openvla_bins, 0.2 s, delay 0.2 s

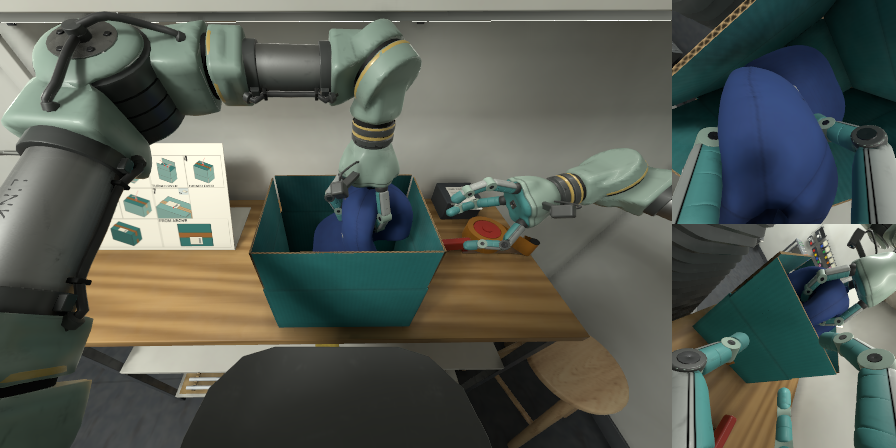R 240 -11 465, -92 28 26, -20 -94 29, 88, tips 0 -52 146, 45 26 146, -45 26 146. L 52 -17 457, 0 71 71, -100 -3 3, 51, tips 0 40 146, 26 -15 146, -26 -15 147. Base. Head 0 45. Camera 1366, 0 -71 -71

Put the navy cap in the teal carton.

128 128 128 128 128 128 159 128 128 128 128 128 128 128 128 128 127 149 149 128 128 128 88 128 128 128 128 128 128 128 128 128 128 128 128 128 128
